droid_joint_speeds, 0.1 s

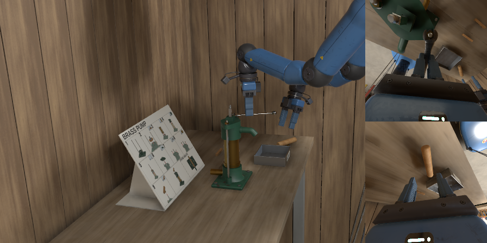R joints 41 15 67 22 -86 -99, 459 -438 884, 21 31 -92, -82 57 0, 51. L joints -32 33 70 0 -104 -130, 540 -74 1038, -1 0 -100, 32 -95 -1, 13. Torso joints 845. Base. Camera 126 1576 1497, 37 -89 -27, -93 -37 -6

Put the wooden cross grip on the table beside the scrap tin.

[0.01, 0.00, 0.01, 0.00, 0.00, -0.01, 0.45, -0.08, 0.12, -0.20, -0.09, 0.12, 1.08, 1.00, 0.000, 0.000, 0.000, 0.00]
